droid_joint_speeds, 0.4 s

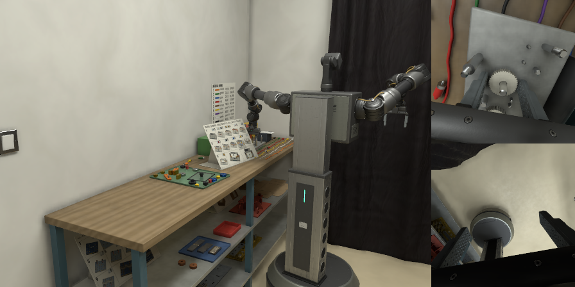R joints 124 27 -125 91 -72 30 149, 568 -274 256, 0 0 -100, 0 -100 0, 110. L joints -42 107 3 86 -50 15 112, 359 682 44, 0 0 -100, -23 97 0, 49. Torso joints 763. Base. Camera -1959 -768 612, 77 60 -20, 62 -79 0

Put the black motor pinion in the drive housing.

[0.00, 0.01, 0.00, 0.01, 0.00, 0.00, 0.00, 0.00, 0.22, 0.00, -0.09, 0.04, -0.13, 0.00, -0.03, 0.53, 0.000, 0.000, 0.000, 0.000]
